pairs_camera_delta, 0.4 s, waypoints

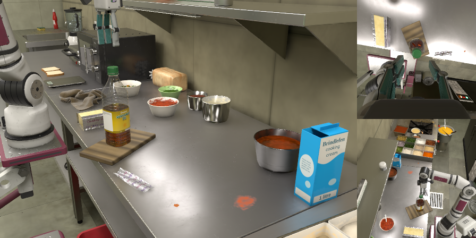R -221 -255 1132, 1 93 36, 64 27 -72, 60. Camera 545, -1 -93 -36

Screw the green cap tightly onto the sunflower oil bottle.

done
